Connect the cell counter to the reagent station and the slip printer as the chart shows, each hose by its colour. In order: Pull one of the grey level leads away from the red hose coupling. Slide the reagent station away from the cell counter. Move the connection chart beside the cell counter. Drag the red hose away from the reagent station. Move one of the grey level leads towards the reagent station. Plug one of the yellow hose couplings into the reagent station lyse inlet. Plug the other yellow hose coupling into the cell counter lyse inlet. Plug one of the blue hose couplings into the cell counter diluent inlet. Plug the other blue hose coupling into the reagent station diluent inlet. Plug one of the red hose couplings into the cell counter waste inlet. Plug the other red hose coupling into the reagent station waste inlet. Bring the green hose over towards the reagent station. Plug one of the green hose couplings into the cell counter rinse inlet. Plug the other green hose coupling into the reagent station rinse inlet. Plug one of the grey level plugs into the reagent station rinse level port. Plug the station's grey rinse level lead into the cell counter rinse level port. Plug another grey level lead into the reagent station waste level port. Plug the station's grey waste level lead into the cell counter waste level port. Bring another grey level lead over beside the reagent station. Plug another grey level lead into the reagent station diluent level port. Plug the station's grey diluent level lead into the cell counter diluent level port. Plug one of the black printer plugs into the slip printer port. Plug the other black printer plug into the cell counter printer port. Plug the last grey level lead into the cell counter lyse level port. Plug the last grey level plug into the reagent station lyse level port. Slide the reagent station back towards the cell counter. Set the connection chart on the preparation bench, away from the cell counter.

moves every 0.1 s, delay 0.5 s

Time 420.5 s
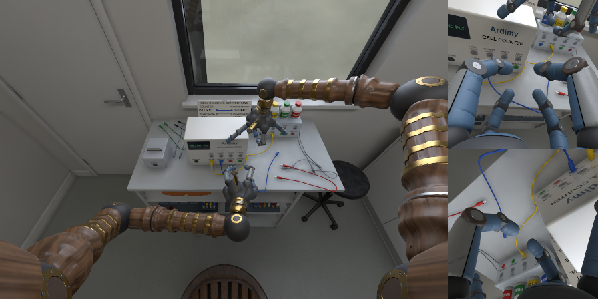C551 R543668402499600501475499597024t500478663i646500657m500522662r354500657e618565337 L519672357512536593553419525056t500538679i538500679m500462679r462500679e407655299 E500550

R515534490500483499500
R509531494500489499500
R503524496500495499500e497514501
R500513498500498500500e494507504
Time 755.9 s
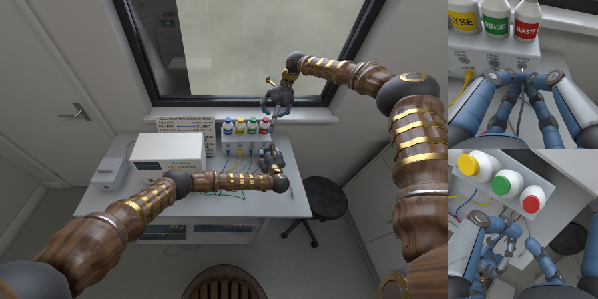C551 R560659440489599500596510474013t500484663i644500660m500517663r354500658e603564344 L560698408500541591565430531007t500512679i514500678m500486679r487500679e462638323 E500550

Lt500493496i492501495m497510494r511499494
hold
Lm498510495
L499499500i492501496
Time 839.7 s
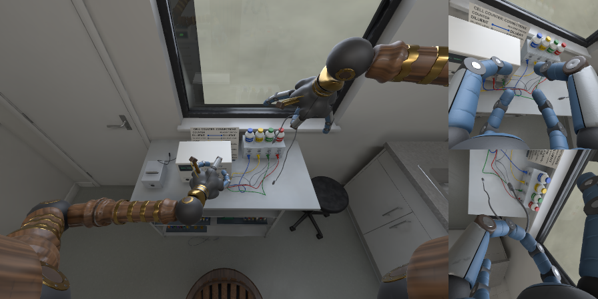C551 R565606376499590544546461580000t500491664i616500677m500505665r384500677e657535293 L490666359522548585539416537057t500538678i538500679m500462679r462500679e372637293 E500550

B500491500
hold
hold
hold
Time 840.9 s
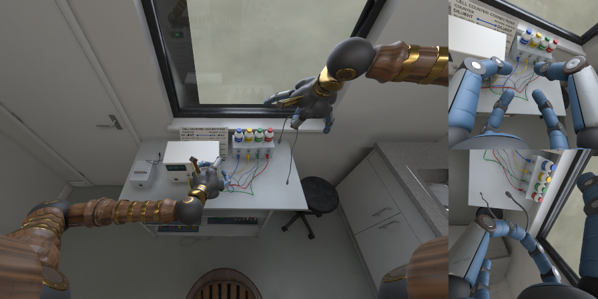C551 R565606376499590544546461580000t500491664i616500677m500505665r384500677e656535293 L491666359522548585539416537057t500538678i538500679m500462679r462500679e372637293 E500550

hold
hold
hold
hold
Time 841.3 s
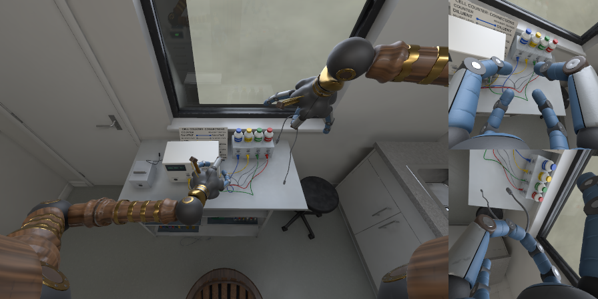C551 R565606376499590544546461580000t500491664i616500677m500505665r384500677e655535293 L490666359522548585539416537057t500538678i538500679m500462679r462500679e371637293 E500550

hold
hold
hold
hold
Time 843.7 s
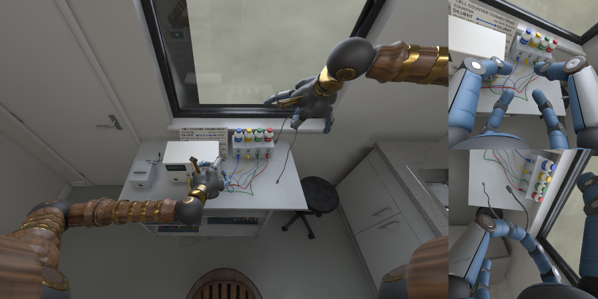C551 R565606376499590544546461580000t500491664i616500677m500505665r384500677e655535293 L491666359522548585539416537057t500538678i538500679m500462679r462500679e371637293 E500550

hold
hold
hold
hold
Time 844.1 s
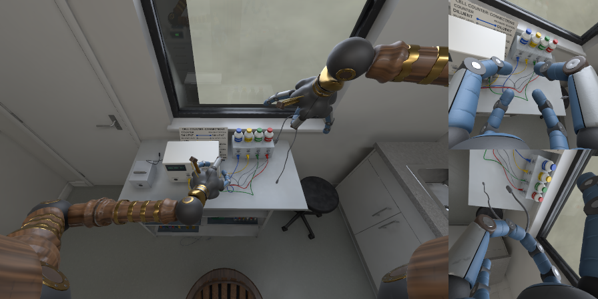C551 R565606376499590544546461580000t500491664i616500677m500505665r384500677e655535293 L490666359522548585539416537057t500538678i538500679m500462679r462500679e371637293 E500550

hold
R499500498 L499500499
R499503498e499505503 L499504499e500504501
R499509499e499511503 L499509498e500510501
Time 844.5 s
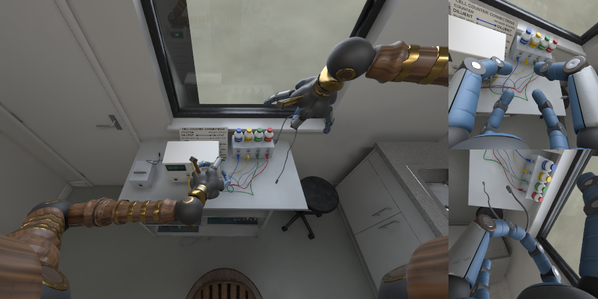C551 R565606376499590544546461580000t500491664i616500677m500505665r384500677e655535293 L490666359522548585539416537057t500538678i538500679m500462679r462500679e371637293 E500550

R498515499e499517503 L499515498e500516501
R498519499e499521503 L499520499e500519500
R499524498e500524503 L499525499e500520500
R499524498e500524503 L499524499e500520500
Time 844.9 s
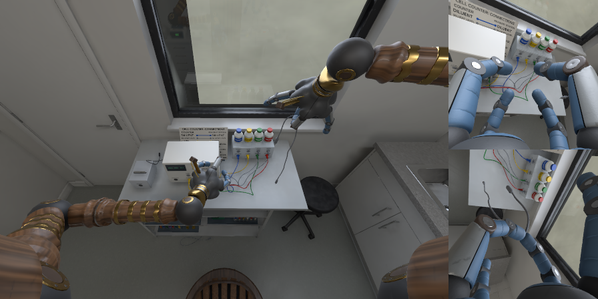C551 R565607376499590544546461580000t500491664i616500677m500505665r384500677e655536293 L490667359522548585539416537057t500538678i538500679m500462679r462500679e371637293 E500550

R499520498e499522502 L499520499e500520500
R499518498e499521502 L499518498e500520501
R499518498e499522502 L500519498e500520501
R499519499e499522503 L500520499e501520501
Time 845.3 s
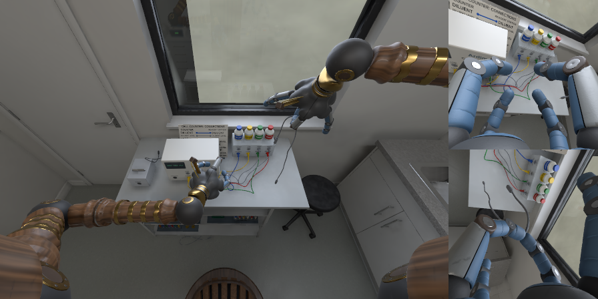C551 R565608376499590544546461580000t500491664i616500677m500505665r384500677e655536294 L490668359522548585539416538057t500538678i538500679m500462679r462500679e371637293 E500550

R499519499e499520502 L499519499e500520501
R499521499e499522502 L499520499e500521501
R499520499e499523502 L499521499e500521501
R499519498e499522502 L499520499e500521501
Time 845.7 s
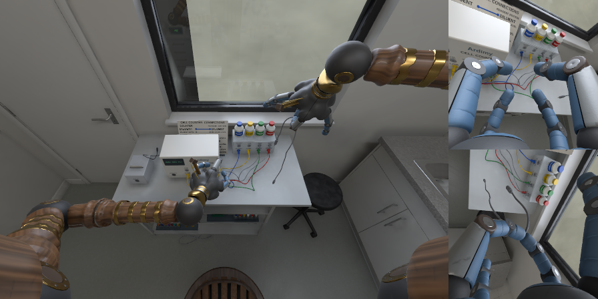C551 R565608376499590544546461580000t500491664i616500677m500505665r384500677e655536294 L490668359522548585539416537057t500538678i538500679m500462679r462500679e371637293 E500550

R499519498e499522502 L499520498e500521500
R499520498e499522502 L499520498e500521500
R499520499e499522502 L500520499e500521501
R499521499e499523502 L500521499e500521501
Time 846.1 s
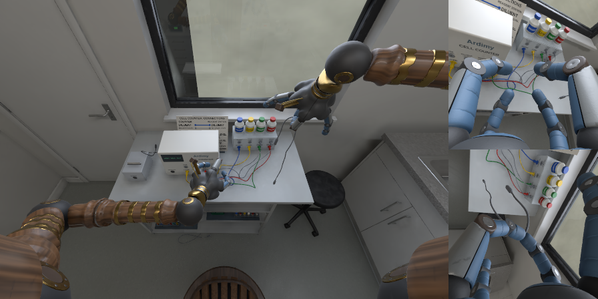C551 R565608377499590544546461580000t500491664i616500677m500505665r384500677e655536294 L490668359522548585539416537057t500538678i538500679m500462679r462500679e371637293 E500550

R499519499e499522502 L499520499e500521501
R499515498e499519501 L499516499e500521501
R499509498e499513501 L499509499e500515501
L499503498
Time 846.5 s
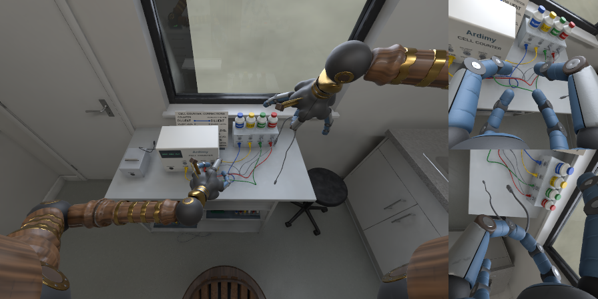C551 R565608377499590544546461580000t500491664i616500677m500505665r384500677e655536294 L490668359522548585539416537057t500538678i538500679m500462679r462500679e371637293 E500550

hold
hold
hold
hold
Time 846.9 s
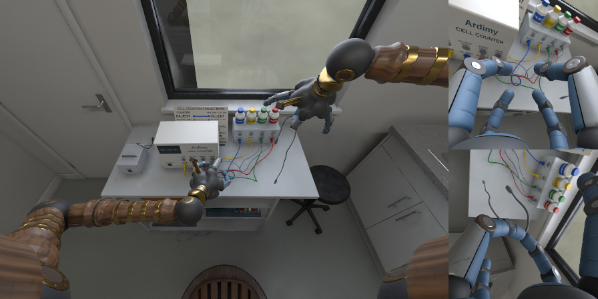C551 R565606376499590544546461580000t500491664i616500677m500505665r384500677e655535293 L490666359522548585539416537057t500538678i538500679m500462679r462500679e371637293 E500550

hold
R498505510498500500500
R498512520495501500500
R506519521493502500500
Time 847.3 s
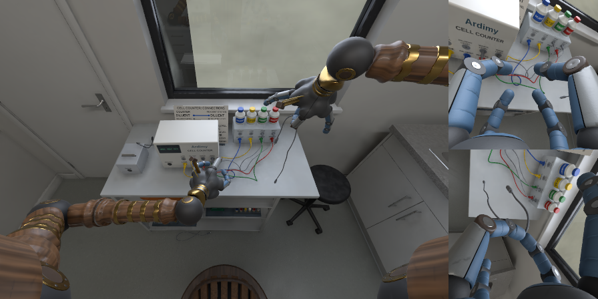C551 R565606376499590544546461580000t500491664i616500677m500505665r384500677e655535294 L490666359522548585539416537057t500538678i538500679m500462679r462500679e371637293 E500550

R517523516492502500500e499514509
R525524507492502501500e504514500
R530523501493502501500e506513495
R530524498493502500500
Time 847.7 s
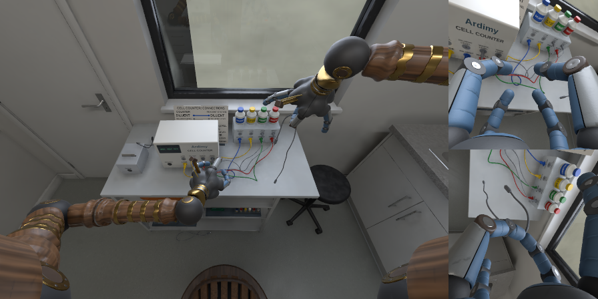C551 R564609381499591541546464581000t500491664i616500677m500505665r384500677e653537298 L490666359522548585539416537057t500538678i538500679m500462679r462500679e371637293 E500550

R528526499493500500500
R525528500494497499500
R524529501494495498500
R523530502495494498500e502515501
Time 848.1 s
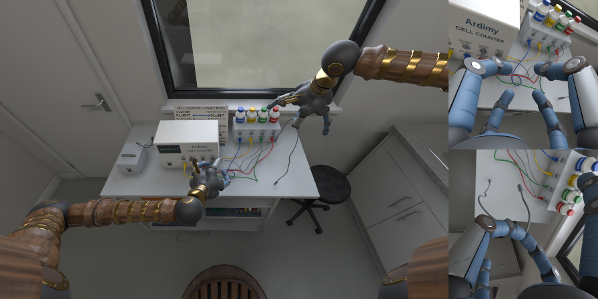C551 R574620385500596529549475583000t500491664i616500677m500505665r384500677e655543298 L490666358522548585539416537057t500538678i538500679m500462679r462500679e371637292 E500550

R521531502495493499500e501514502
R519531503495493499500
R517532505495493499500
R516533507496492498500
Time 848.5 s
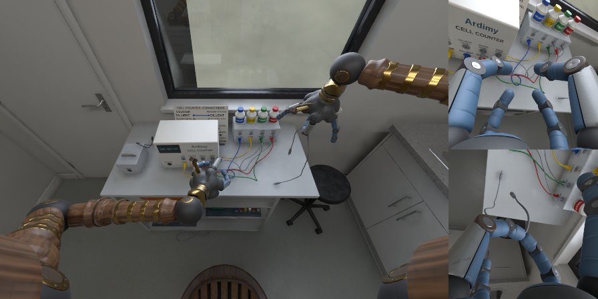C551 R586632386500598519546483587000t500491664i616500677m500505665r384500677e657551296 L490666359522548585539416537057t500538678i538500679m500462679r462500679e371637293 E500550

R514534508498491498500e496519509
R512534510499491499500e494519511
R511534510498490499500e492520513
R510534511498490499500e491521514
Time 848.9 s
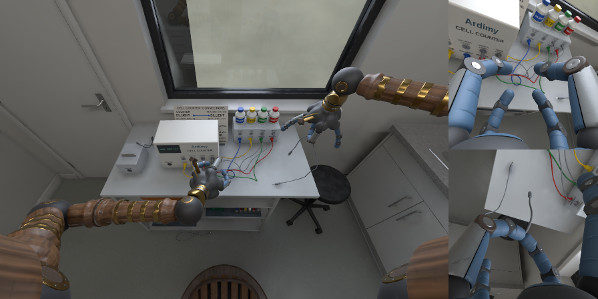C551 R595647388499599511536490593000t500491664i616500677m500505665r384500677e658558297 L490666359522548585539416537057t500538678i538500679m500462679r462500679e371637293 E500550

R509533513499490499500
R508533515499490499500
R507532517499490499500
R506532518500491499500e485521517
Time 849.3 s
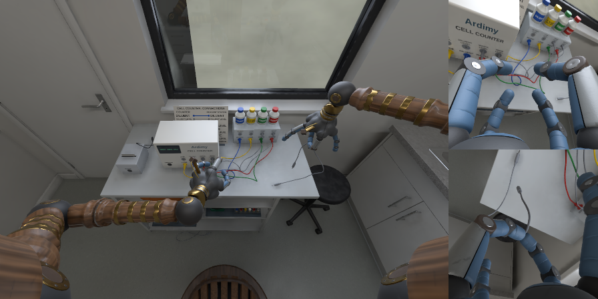C551 R602663392499600506522494597000t500491664i616500677m500505665r384500677e656567301 L490667359522548585539416537057t500538678i538500679m500462679r462500679e371637293 E500550

R505531519502491499500e485520516 L499500499
R504530521503491499500e484520516
R502529522503491499500e482520517
R502528524503491499500
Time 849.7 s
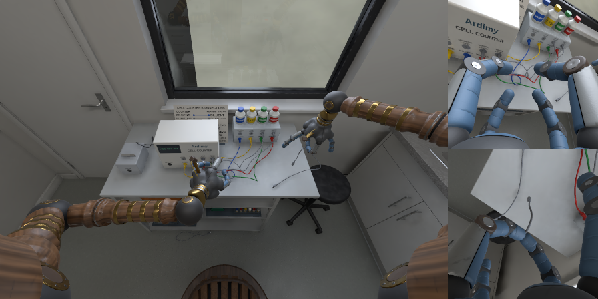C551 R606678399499600503506497600000t500491664i616500677m500505665r384500677e651576307 L490666358522548585539416537057t500538678i538500679m500462679r462500679e371637293 E500550

R501528524503491498500
R501528524503491498500
R500528525504492499500
R499528525505493499500e474521517
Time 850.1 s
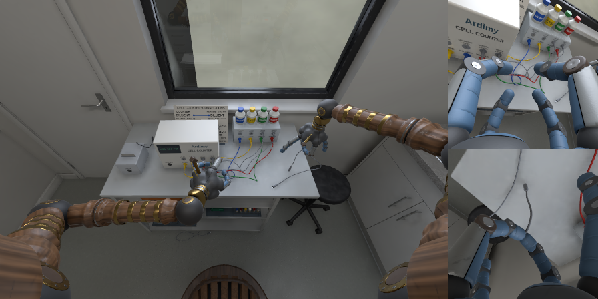C551 R608691407499600505494495600000t500491664i616500677m500505665r384500677e646583311 L490666358522548585539416537057t500538678i538500679m500462679r462500679e371637293 E500550

R499528524505493499500e472520517
R500527524505493498500
R499526524505493498500
R499521519505495499500
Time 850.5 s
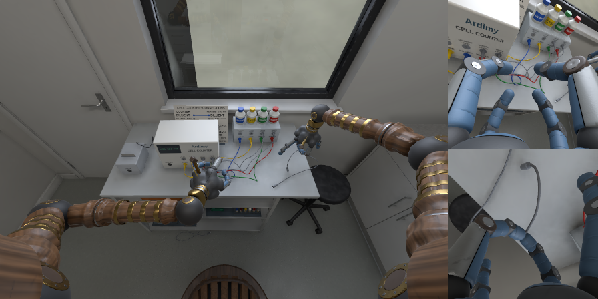C551 R609705420500600508478492597000t500491664i616500677m500505665r384500677e635595320 L490666358522548585539416537057t500538678i538500679m500462679r462500679e371637293 E500550

R499515514504496499500
R499507507503498499500
hold
hold
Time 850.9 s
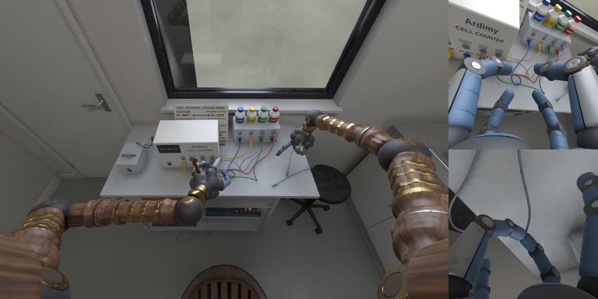C551 R609718431500599514467487594000t500491664i616500677m500505665r384500677e623604327 L490666358522548585539416537057t500538678i538500679m500462679r462500679e371637293 E500550

hold
hold
R499498500
R498498500
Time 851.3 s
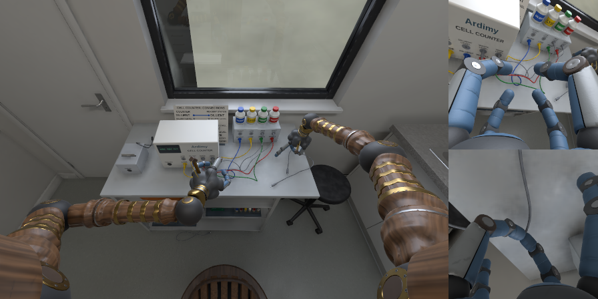C551 R609723435500599517464484592000t500491664i616500677m500505665r384500677e618608328 L490666358522548585539416537057t500538678i538500679m500462679r462500679e371637292 E500550

hold
hold
hold
Rm500486489 L505500498500500499500
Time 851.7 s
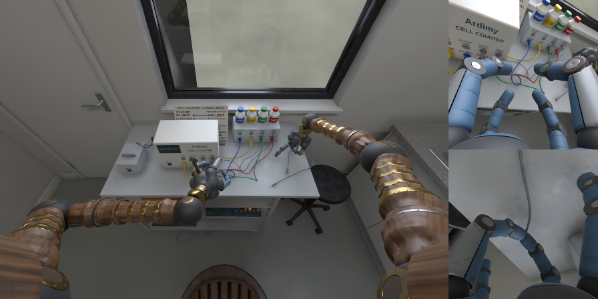C551 R609723435500598517464484592000t500491664i616500677m500505665r384500677e617608328 L490666358522548585539416537057t500538678i538500679m500462679r462500679e371637293 E500550

Rt500505494i508500496m500493492r492500496 L513500497500499498500
R499498499t500496497i519500489m500505496r483500491 L520501496500499497500
Rt500489499i523500486m500514498r472500481 L526502495501499496500
R499496498t500488500i520500487m500515499r477500484 L530502495501498495500e529523499
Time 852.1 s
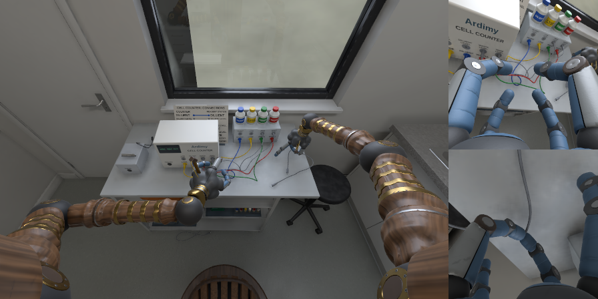C551 R609723435500598517464484592000t500491664i616500677m500505665r384500677e617608328 L490666358522548585539416537057t500538678i538500679m500462679r462500679e371637292 E500550

R499494498t500491501i513500490m500513501 L532502494501498494500e532525496
R500488498t500497500i508500493m500506501r494500495 L533502493501498493500e532523496
R499483498i505500496m500501501r498500498 L533502494501498492500e531522496
R499476499t500501500 L533502494501498492500e531520494
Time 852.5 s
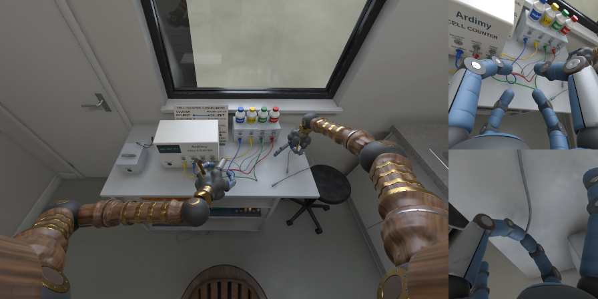C551 R609723435500598517464484592003t500487662i631500669m500510662r369500669e617608328 L499667357523547585535414538057t500538678i538500679m500462679r462500679e379643294 E500550

R498469498500499500500 L533502494501499492500e531519493
R498460491499495499500e517475497 L532502494501499493500e530517492
R498454483498491498500e523470493 L531502494501499493500e531516491
R496456471497487498500e528471486 L529501494501499494500
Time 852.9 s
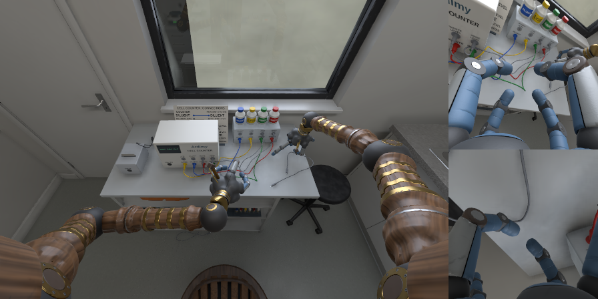C551 R609718435500598518464484592023t500479663i645500658m500521663r355500658e620605328 L513668356525544586525411538057t500538678i538500679m500462679r462500679e393654292 E500550

R495465460496485499500e530476480 L525501494501499495500
R494476452495483499500e529481476 L518501495
R493484448495482498500e526484476 L512501497500500498500
R493490448495482498500e523487476
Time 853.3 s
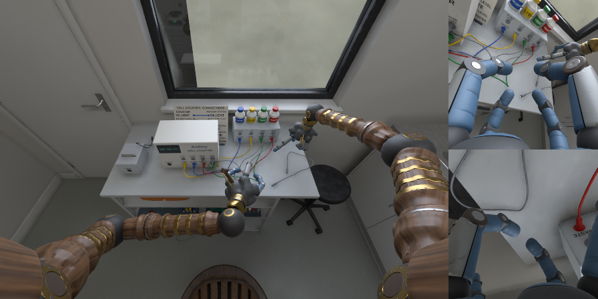C551 R608703432501599517457485589021t500480663i646500657m500520663r354500657e630594324 L528669354527541587515409538057t500538678i538500679m500462679r462500679e407662288 E500550

R493493448495482499500e520488478 L500499499
R493496447495482499500e518490478
R493499446495482499500e517493477
R493504446495482500500e515496478
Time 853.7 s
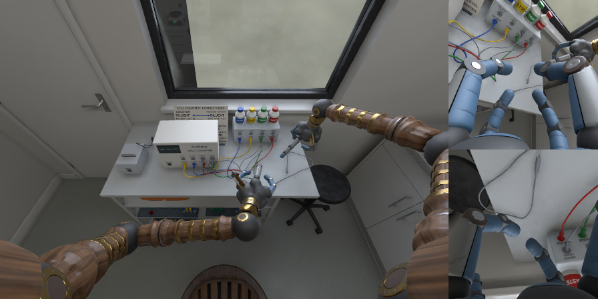C551 R606691412501599512436491577021t500480663i646500657m500520663r354500657e644583314 L537670353528539588510408538057t500538678i538500679m500462679r462500679e416666286 E500550

R493510448495483500500e512499481
R494522454496485500500e508507485
R495532464496487500500e503517491
R496532479497492500500e498519499
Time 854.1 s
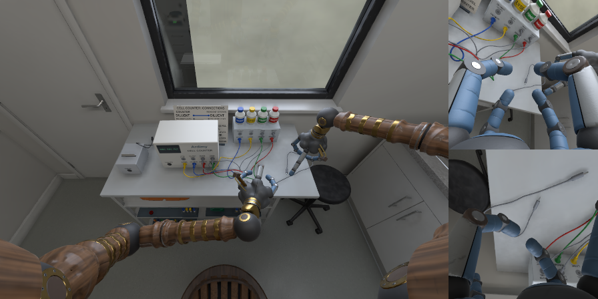C551 R604690390501600507418497557021t500480663i646500657m500520663r354500657e653578303 L538670353528539588509408538057t500538678i538500679m500462679r462500679e416666286 E500550

R498526491499496500500e496517502
R498514497e497510502
Re498502503
hold
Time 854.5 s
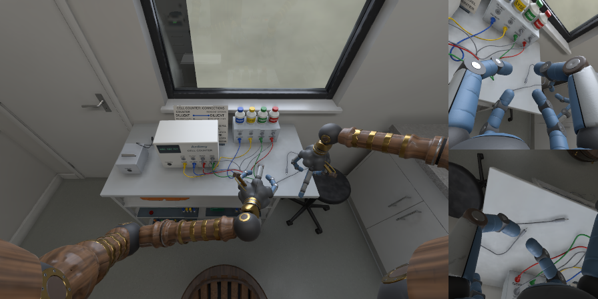C551 R602699370500600501407500537021t500480663i646500657m500520663r354500657e658580296 L538670353528539588509408538057t500538678i538500679m500462679r462500679e416666286 E500550

hold
hold
hold
L499499500
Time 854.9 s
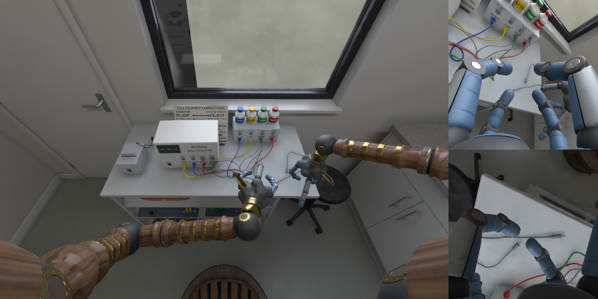C551 R601706368500600500406500533021t500480663i646500657m500520663r354500657e657584296 L538670353528539588509408538057t500538678i538500679m500462679r462500679e416666286 E500550

R499499499
L498499500
hold
L499499499
hold
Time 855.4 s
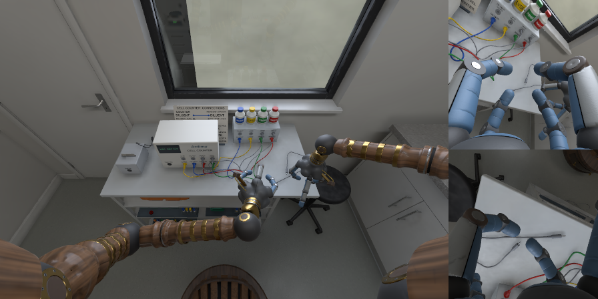C551 R601706368500600500406500533021t500480663i646500657m500520663r354500657e657584296 L538670353528539588509408538057t500538678i538500679m500462679r462500679e416666286 E500550

B503501500
B511503500
B522506500
B531509500
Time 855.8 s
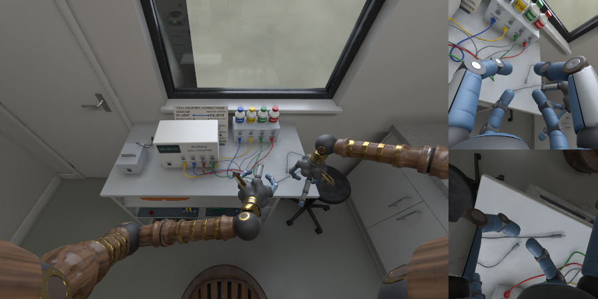C551 R601706368500600500406500533021t500480663i646500657m500520663r354500657e657584296 L538670353528539588509408538057t500538678i538500679m500462679r462500679e416666286 E500550

R498501503499500500500 B538511501
B542512501
B541512500
B535510500
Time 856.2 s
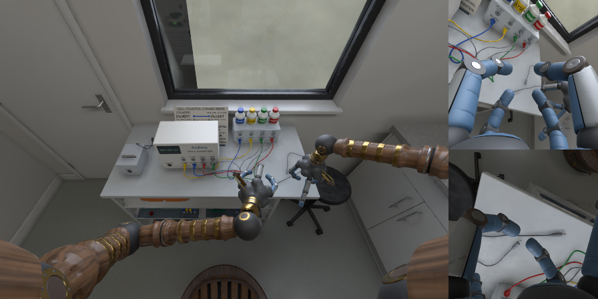C550 R601706370500600501406500533021t500480663i646500657m500520663r354500657e656584299 L537669354528539588509408537057t500538678i538500679m500462679r462500679e416666288 E500550

B527508500
B517505500
hold
hold
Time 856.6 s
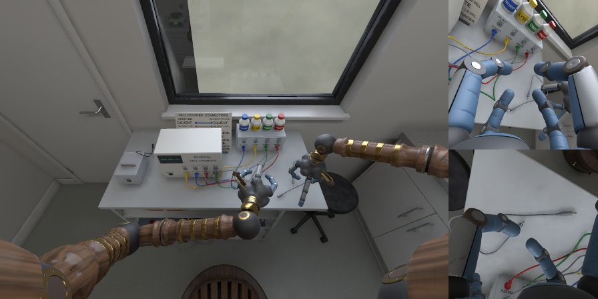C551 R601707368500600500406500533021t500480663i646500657m500520663r354500657e657584295 L538670353528539588509408538057t500538678i538500679m500462679r462500679e417666285 E500550

hold
hold
hold
hold
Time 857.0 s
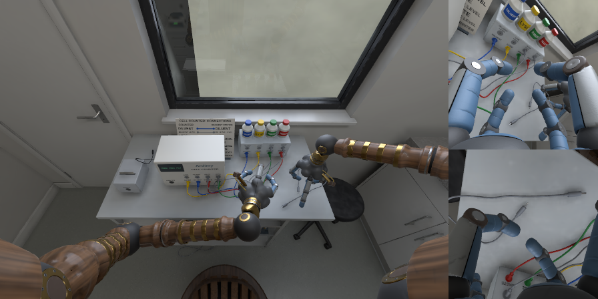C551 R602706367500600500406500533021t500480663i646500657m500520663r354500657e658583294 L538670352528539588509408538057t500538678i538500679m500462679r462500679e417666284 E500550

hold
hold
hold
R499507496 L499499498
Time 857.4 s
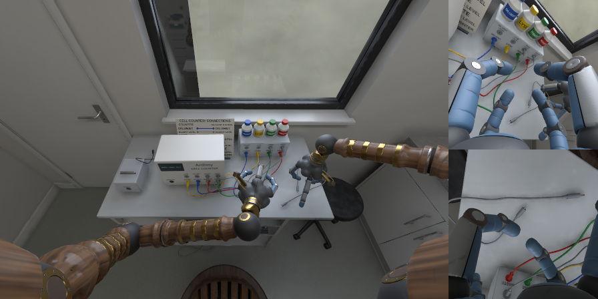C551 R601706368500600500406500533021t500480663i646500657m500520663r354500657e656584297 L538670353528539588509408538057t500538678i538500679m500462679r462500679e416666287 E500550

R499517493
R499527490500499500500
R498533489500498500500
R499537490e493524501
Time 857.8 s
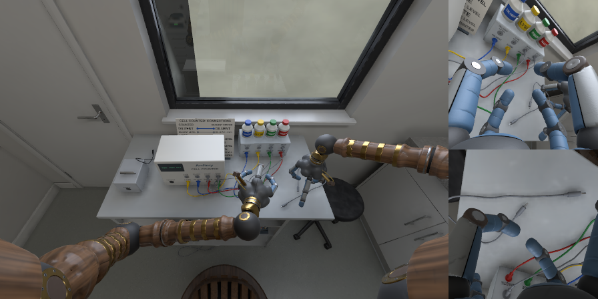C551 R602706368500600500406500533021t500480663i646500657m500520663r354500657e657584296 L538670353528539588509408538057t500538678i538500679m500462679r462500679e416666286 E500550

R499535493e492522503
R499528495e493517503
R499518498e494513503
R499508499
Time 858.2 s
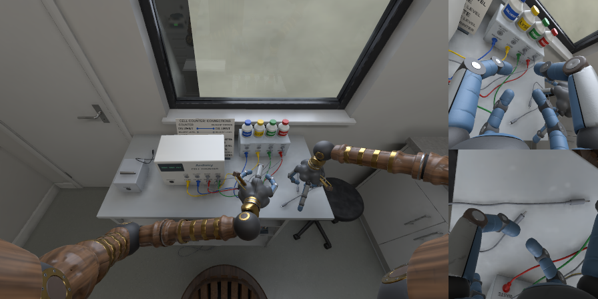C551 R602717365500600499405500532021t500480663i646500657m500520663r354500657e656591295 L538670353528539588509408538057t500538678i538500679m500462679r462500679e416666286 E500550

hold
hold
Rt500503500m500497500
Rt500505500m500495500
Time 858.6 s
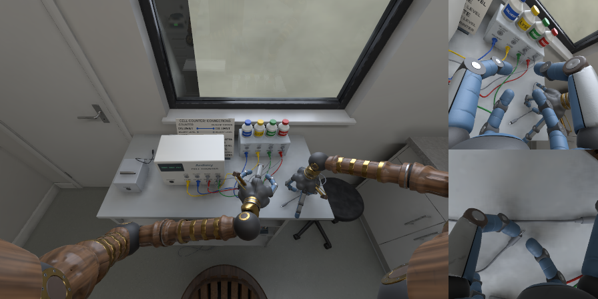C551 R601730363500600499405500532021t500480663i646500657m500520663r354500657e653599296 L538670353528539588509408538057t500538678i538500679m500462679r462500679e416666286 E500550

Rt500505500m500495500
Rt500505500m500495500
R499499499t500505500m500494500
Rt500505500m500494500
Rt500505500m500494499
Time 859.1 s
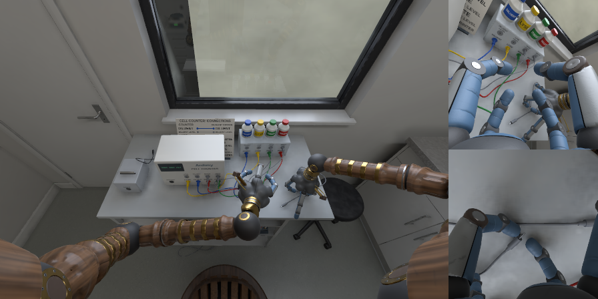C551 R601731363500600500405500532016t500482663i646500657m500518663r354500657e653599296 L538670353528539588509408538057t500538678i538500679m500462679r462500679e416666286 E500550

Rt500505500m500494499
Rt500500499m500498499
Rt500504496i498500502m500492494r504500503
Rt500502497i496500503m500495496r506500505
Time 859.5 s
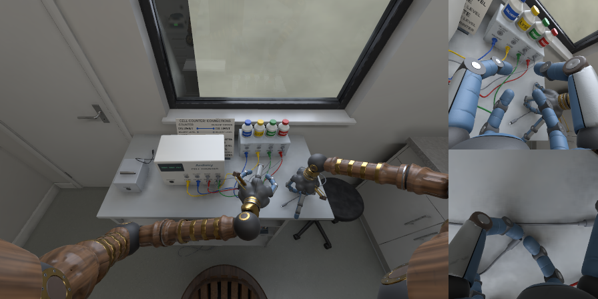C551 R601731363500600500405500532004t500488663i646500657m500512664r354500657e653599296 L538670353528539588509408538057t500538678i538500679m500462679r462500679e416666286 E500550

Rt500503498i496500504m500495497r506500505
Rt500504498i495500504r505500504
R499497499i492500506m500494496r507500505
R499495499t500505497i492500506m500493495r508500506
